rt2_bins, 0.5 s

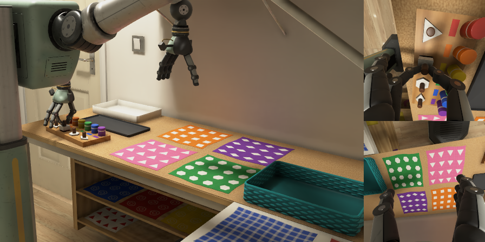R 380 -363 1111, 0 0 -100, 1 100 0, 126, tips 0 -75 145, 23 74 147, 0 74 147, -23 74 147. L 304 223 848, -3 1 -100, 100 -3 -3, 11, tips 0 16 144, 23 -78 145, 0 -12 147, -23 -79 144. Base. Camera -724 -1275 1373, 75 60 -28, 64 -77 3

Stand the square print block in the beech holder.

0 128 128 128 128 128 128 0 128 128 128 128 128 128 128 128 128 128 128 128 129 127 126 129 127 130 255 128 128 128 128 128 128 128 128 128 128 128 128 128 128 128
